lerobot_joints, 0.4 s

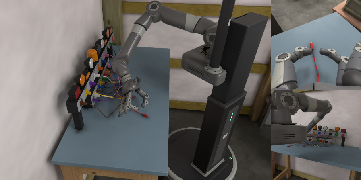R joints -17 77 53 98 -29 61 -51, 146 470 901, -78 6 -62, -5 99 16, 21, tips 0 -23 158, 30 125 157, 0 21 160, -30 124 157. Torso joints 859. Base. Camera -620 1118 1778, 63 -50 -60, -62 -78 0
{"j1.pos": -17.0, "j2.pos": 76.5, "j3.pos": 52.6, "j4.pos": 98.2, "j5.pos": -29.2, "j6.pos": 61.4, "j7.pos": -51.1, "grip.pos": 14, "thumb_x.pos": 0.0, "thumb_y.pos": -23.2, "thumb_z.pos": 158.1, "index_x.pos": 30.3, "index_y.pos": 124.9, "index_z.pos": 156.9, "middle_x.pos": 0.0, "middle_y.pos": 21.0, "middle_z.pos": 160.1, "ring_x.pos": -30.3, "ring_y.pos": 124.3, "ring_z.pos": 156.6, "t1.pos": 858.6, "forward.pos": 0.0, "left.pos": 0.0, "turn_left.pos": 0.0}

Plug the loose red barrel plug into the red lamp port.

{"j1.pos": -18.1, "j2.pos": 77.1, "j3.pos": 51.9, "j4.pos": 97.0, "j5.pos": -30.3, "j6.pos": 63.1, "j7.pos": -52.4, "grip.pos": 14, "thumb_x.pos": 0.0, "thumb_y.pos": -23.1, "thumb_z.pos": 158.1, "index_x.pos": 30.3, "index_y.pos": 124.7, "index_z.pos": 157.2, "middle_x.pos": 0.0, "middle_y.pos": 20.8, "middle_z.pos": 160.1, "ring_x.pos": -30.3, "ring_y.pos": 124.6, "ring_z.pos": 156.4, "t1.pos": 858.7, "forward.pos": 0.0, "left.pos": 0.0, "turn_left.pos": 0.0}
